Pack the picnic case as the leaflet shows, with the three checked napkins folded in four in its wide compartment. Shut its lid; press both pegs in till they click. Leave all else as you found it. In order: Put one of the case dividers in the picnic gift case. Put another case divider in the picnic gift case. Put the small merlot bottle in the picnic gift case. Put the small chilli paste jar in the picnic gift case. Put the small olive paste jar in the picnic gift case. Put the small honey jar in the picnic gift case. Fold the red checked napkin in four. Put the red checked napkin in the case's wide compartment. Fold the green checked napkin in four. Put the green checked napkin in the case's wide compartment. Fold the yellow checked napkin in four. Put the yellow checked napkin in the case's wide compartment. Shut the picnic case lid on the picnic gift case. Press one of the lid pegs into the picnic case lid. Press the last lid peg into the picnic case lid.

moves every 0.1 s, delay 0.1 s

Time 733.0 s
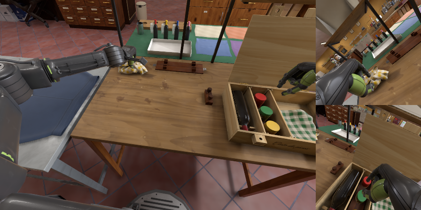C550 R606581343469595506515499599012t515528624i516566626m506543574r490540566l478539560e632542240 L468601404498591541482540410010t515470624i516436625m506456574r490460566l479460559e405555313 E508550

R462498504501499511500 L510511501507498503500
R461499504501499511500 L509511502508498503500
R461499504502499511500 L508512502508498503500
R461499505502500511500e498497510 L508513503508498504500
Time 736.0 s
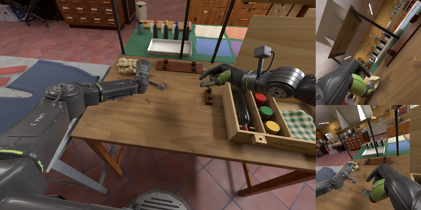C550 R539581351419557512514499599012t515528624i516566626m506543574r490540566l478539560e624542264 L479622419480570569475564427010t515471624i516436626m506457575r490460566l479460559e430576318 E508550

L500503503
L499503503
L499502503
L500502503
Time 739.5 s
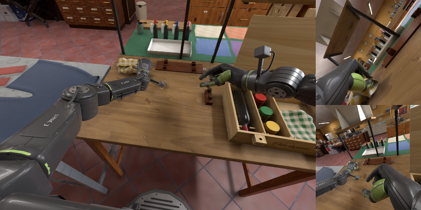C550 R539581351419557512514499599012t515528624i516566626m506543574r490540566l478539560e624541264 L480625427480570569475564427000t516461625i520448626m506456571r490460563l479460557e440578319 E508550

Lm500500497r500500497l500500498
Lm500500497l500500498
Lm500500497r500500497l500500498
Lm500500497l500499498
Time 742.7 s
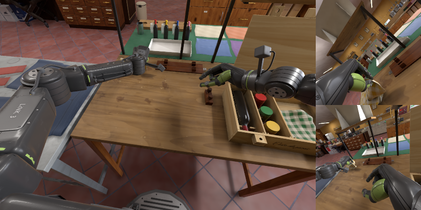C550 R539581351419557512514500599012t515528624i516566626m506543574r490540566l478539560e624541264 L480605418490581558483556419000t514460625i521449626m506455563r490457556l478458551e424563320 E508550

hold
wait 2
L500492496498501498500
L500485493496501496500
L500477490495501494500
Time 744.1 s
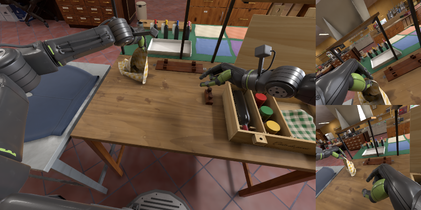C550 R539581351419557512514499599012t515528624i516566626m506543574r490540566l478539560e624541264 L482579404517592535492537407000t514460625i521449626m506455563r490457556l478458551e411548316 E508550

L501467481492502491500e491485494
L501467481492502491500e492485494
L501468480493503491500e493488495
L501469479493503491500
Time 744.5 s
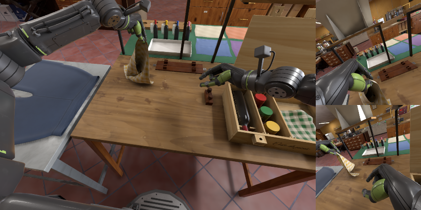C550 R539581352419557512514499599012t515528624i516566626m506543574r490540566l478539560e624541265 L483565396531592523494526404000t514460625i521449626m506455563r490457556l478458551e407542313 E508550

L500468480493502491500
L500469480492502492500
L501468479493503492500
L501469478493503491500
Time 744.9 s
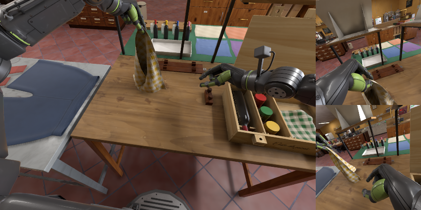C550 R539581352419557512514499599012t515528624i516566626m506543574r490540566l478539560e624541265 L484552387544589512494517402000t514460625i521449626m506455563r490457556l478458551e404538311 E508550

L501470478493502491500
L501470478494502492500
L501470477495503493500e496491495
L501470476495503493500e496489494
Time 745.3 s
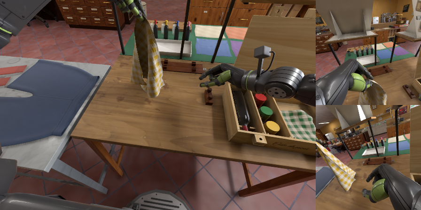C550 R539581352419557512514499599012t515528624i516566626m506543574r490540566l478539560e624541265 L486538377555583502492508401000t514460625i521449626m506455563r490457556l478458551e402535309 E508550

L500472477495503494500
L500475479496503495500
L500479482497502495500
L500484486498501496500
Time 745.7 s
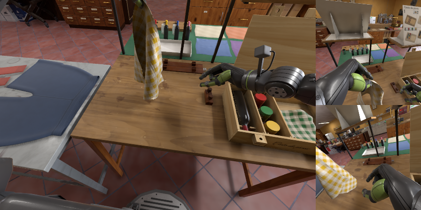C550 R539581352419557512514499599012t515528624i516566626m506543574r490540566l478539560e624541265 L486526367562578494488502401000t514460625i521449626m506455563r490457556l478458551e401531307 E508550

L500489489498501497500
L500494494
hold
hold
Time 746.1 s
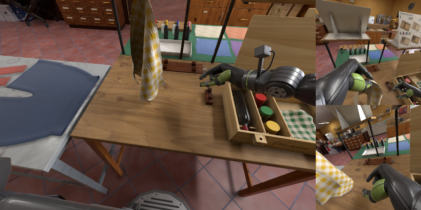C550 R539581352419557512514499599012t515528624i516566626m506543574r490540566l478539560e624541265 L486521363566575491487500401000t514460625i521449626m506455563r490457556l478458551e400530306 E508550

hold
hold
hold
hold
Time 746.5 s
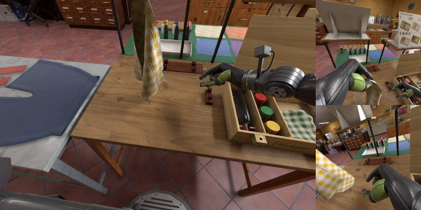C550 R539581352419557512514499599012t515528624i516566626m506543574r490540566l478539560e624541265 L486521363566575491487500401000t514460625i521449626m506455563r490457556l478458551e400530306 E508550

hold
hold
hold
hold
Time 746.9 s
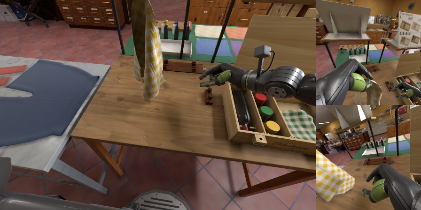C550 R539581352419557512514499599012t515528624i516566626m506543574r490540566l478539560e624541265 L487521363566575491487500401000t514460625i521449626m506455563r490457556l478458551e400530306 E508550

hold
hold
hold
hold
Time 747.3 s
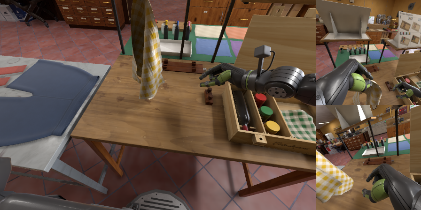C550 R539581352419557512514499599012t515528624i516566626m506543574r490540566l478539560e624541265 L487521363566575491487500401000t514460625i521449626m506455563r490457556l478458551e400530306 E508550

hold
hold
hold
hold
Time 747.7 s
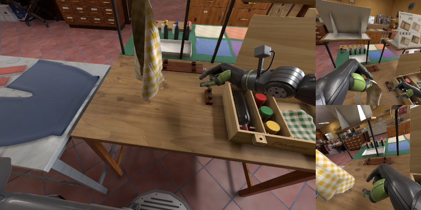C550 R539581352419557512514499599012t515528624i516566626m506543574r490540566l478539560e624541265 L487521363566575491487500401000t514460625i521449626m506455563r490457556l478458551e400530306 E508550

hold
hold
hold
hold
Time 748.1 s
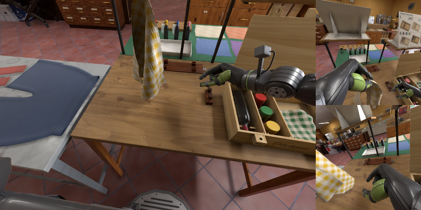C550 R539581352419557512514499599012t515528624i516566626m506543574r490540566l478539560e624541265 L487521363566575491487500401000t514460625i521449626m506455563r490457556l478458551e400530306 E508550

hold
hold
hold
hold
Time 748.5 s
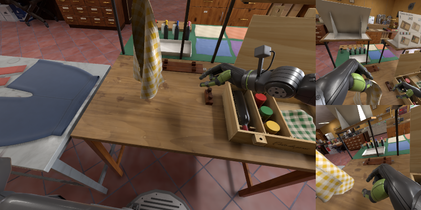C550 R539581352419557512514499599012t515528624i516566626m506543574r490540566l478539560e624541265 L487521363566575491487500401000t514460625i521449626m506455563r490457556l478458551e400530306 E508550

hold
hold
hold
hold
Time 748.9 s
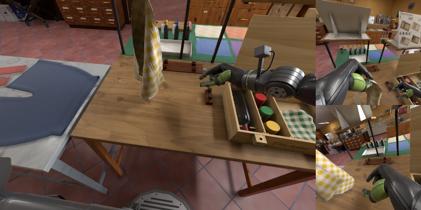C550 R539581352419557512514499599012t515528624i516566626m506543574r490540566l478539560e624541265 L487521363566575491487500401000t514460625i521449626m506455563r490457556l478458551e400530306 E508550

hold
hold
hold
hold
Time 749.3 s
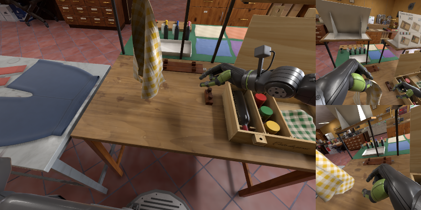C550 R539581352419557512514499599012t515528624i516566626m506543574r490540566l478539560e624541265 L487521363566575491487500401000t514460625i521449626m506455563r490457556l478458551e400530306 E508550

hold
hold
hold
hold
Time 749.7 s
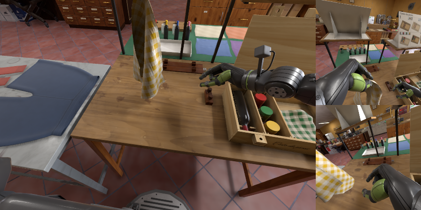C550 R539581352419557512514499599012t515528624i516566626m506543574r490540566l478539560e624541265 L487521363566575491487500401000t514460625i521449626m506455563r490457556l478458551e400530306 E508550

hold
hold
R497498503500498501500
R495498508499497502500
R493497512500495502500
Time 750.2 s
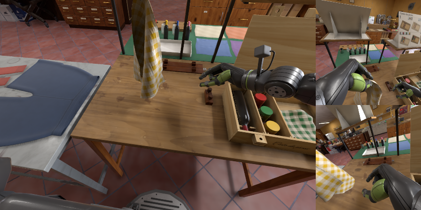C550 R539581352418557511513500599012t515528624i516566626m506543574r490540566l478539560e624541266 L487521363566575491487500401000t514460625i521449626m506455563r490457556l478458551e400530306 E508550

R491497515500494503500
R488496518500492504500
R486497518500490505500
R484497517500489505500
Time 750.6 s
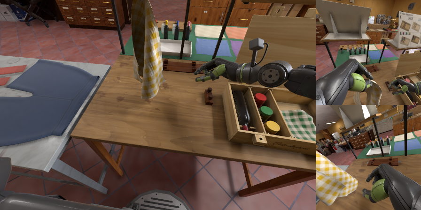C550 R535580359415553503504501600012t515528624i516566626m506543574r490540566l478539560e621546272 L487521363566575491487500401000t514460625i521449626m506455563r490457556l478458551e400530306 E508550

R483498515500489506500
R482498513500489506500
R482499511500488506500
R482499508500488506500 L500498498
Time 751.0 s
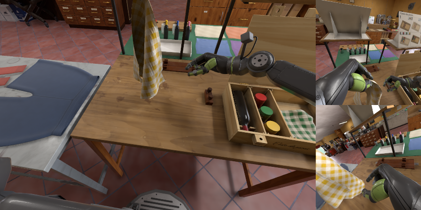C550 R527579365412546487486501599012t515528624i516566626m506543574r490540566l478539560e613559282 L487521363566575491487500401000t514460625i521449626m506455563r490457556l478458551e400530306 E508550

R482500506500489506500
R482500503499489506500
R482501500498488506500
R481504495498488505500
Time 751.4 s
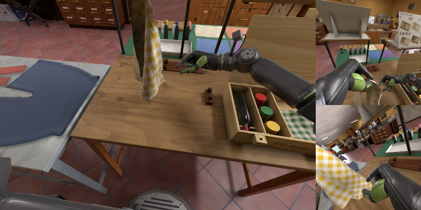C550 R520578368412537471469500595012t515528624i516566626m506543574r490540566l478539560e603567290 L487521363566575491487500401000t514460625i521449626m506455563r490457556l478458551e400530306 E508550

R481506491499489505500
R484506489499490504500
R488504489498492503500
R491503490499494502500e490509502
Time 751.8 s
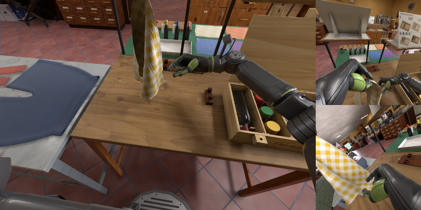C550 R512581364416530455453500588012t515528624i516566626m506543574r490540566l478539560e594572295 L487521363566575491487500401000t514460625i521449626m506455563r490457556l478458551e400530306 E508550

R494502493499496501500e491510501
R497500496e495505500
R499500498
hold
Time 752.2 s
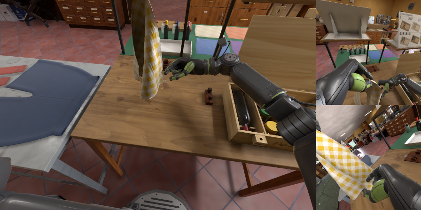C550 R509582361418528449447500585012t515528624i516566626m506543574r490540566l478539560e591575295 L487521363566575491487500401000t514460625i521449626m506455563r490457556l478458551e400530306 E508550

hold
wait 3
R502499498
hold
hold
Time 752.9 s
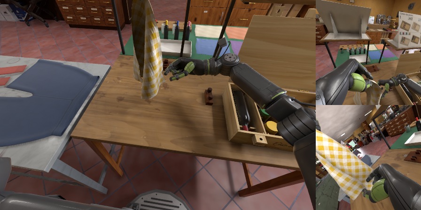C550 R509582361418528449447500585012t515528624i516566626m506543574r490540566l478539560e591575295 L487521363566575491487500401000t514460625i521449626m506455563r490457556l478458551e400530306 E508550

hold
R499499498
R498499497
R496500496
R494501495
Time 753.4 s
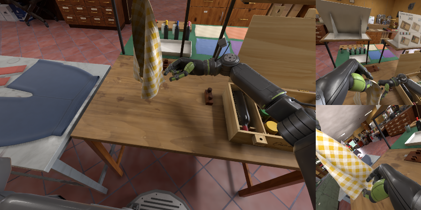C550 R509582361418528449447500585012t515528624i516566626m506543574r490540566l478539560e591575295 L487521363566575491487500401000t514460625i521449626m506455563r490457556l478458551e400530306 E508550

R493502494
R493502494
R493502494
R493501494
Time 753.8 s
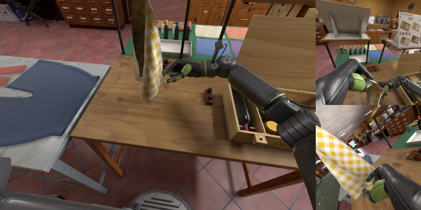C550 R506584359418528449447500585012t515528624i516566626m506543574r490540566l478539560e592576295 L487521363566575491487500401000t514460625i521449626m506455563r490457556l478458551e400530306 E508550

R496500496
R498499497
R499499498
hold
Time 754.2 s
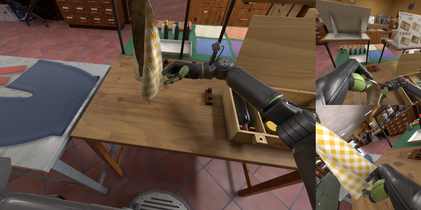C550 R504584358418528449447500585012t515528624i516566626m506543574r490540566l478539560e592577294 L487521363566575491487500401000t514460625i521449626m506455563r490457556l478458551e400530306 E508550

hold
Rt500505500i500495500
hold
Rt500505500i500494500
Rt500504500i500494500
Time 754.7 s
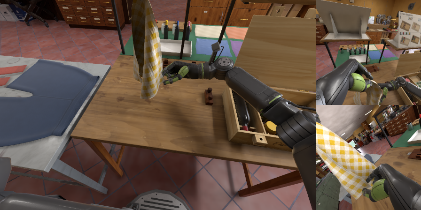C550 R503584358418528449447500585007t515531624i516562626m506543574r490540566l478539560e592577294 L487521363566575491487500401000t514460625i521449626m506455563r490457556l478458551e400530306 E508550

Rt500504500i500494500
Rt500504500i501494500
Rt500504500i501494500
Rt500505500i501495499
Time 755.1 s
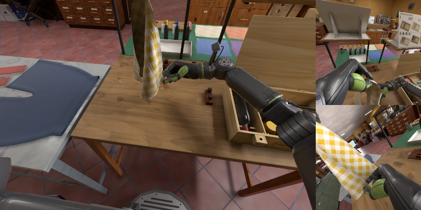C550 R503584358418528449447500585000t515536624i516555626m506543574r490540566l478539560e592577294 L487521363566575491487500401000t514460625i521449626m506455563r490457556l478458551e400530306 E508550

Rt500505500
Rt500505500i501494499
Rt500507500
Rt500507499
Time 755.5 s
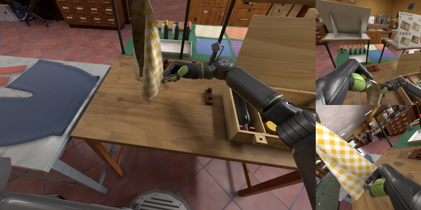C550 R503584358418528449447500585000t515539625i517553626m506543574r490540566l478539560e592577294 L487521363566575491487500401000t514460625i521449626m506455563r490457556l478458551e400530306 E508550

Rt500506498i500495499
Rt501512495i501489496m500500498r500500498l501500499
Rt502518493i503483494m501500497r500500497l501500497
Rt502520492i503482492m501500497
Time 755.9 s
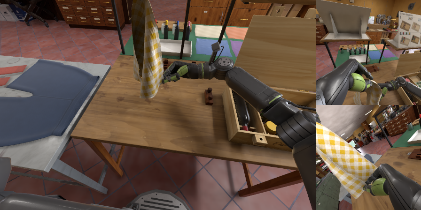C550 R503584358418528449447500585000t515539626i516552626m506543574r490540566l479539559e592577294 L487521363566575491487500401000t514460625i521449626m506455563r490457556l478458551e400530306 E508550

Rm500500497r500500497l501500497
Rm500500497r500500497
Rm500500497l500500498
Ri500483493m500500497r500500497l500500498
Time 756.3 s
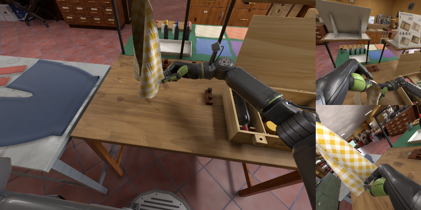C550 R503584358418528449447500585000t514542624i520550625m506544570r490540562l479539556e592577294 L487521363566575491487500401000t514460625i521449626m506455563r490457556l478458551e400530306 E508550

Rm500500497l500500498
Rm500500497r500501497l500501498
Rm500500497l500501498
Rr500501498
